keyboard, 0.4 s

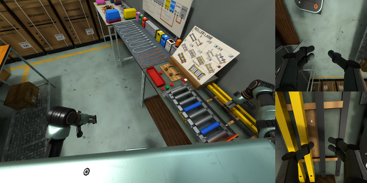R 665 677 324, -1 100 0, -91 -1 -41, 37, tips 0 -28 146, 12 27 146, -12 27 146. L -293 602 184, -2 98 20, -97 3 -23, 36, tips 0 27 145, 12 -26 146, -12 -26 147. Base. Camera 731, 0 83 56, 100 0 0

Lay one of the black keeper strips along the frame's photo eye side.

R> f2 q1 x1
